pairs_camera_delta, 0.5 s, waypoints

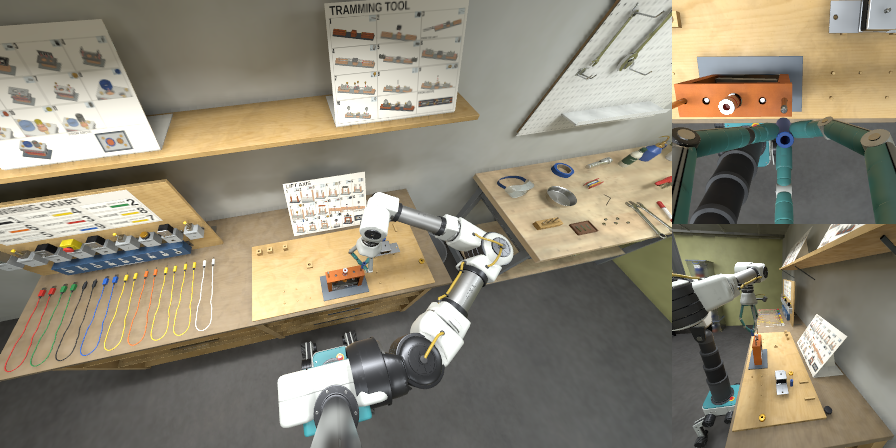R 110 158 879, 0 54 84, 95 27 -17, 10, tips 0 -12 198, 11 6 199, -9 5 199. Base. Camera 1090, 0 -54 -84

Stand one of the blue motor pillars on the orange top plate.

position x=-2 y=-6 z=+9 rotation rx=+0.5 ry=+1.0 rz=-0.7 grip=-10 thumb thumb_x=+0 thumb_y=+8 thumb_z=-3 index index_x=-15 index_y=-8 index_z=-6 middle middle_x=+14 middle_y=-6 middle_z=-6 | base forward=+0 left=+0 turn_left=+0.0
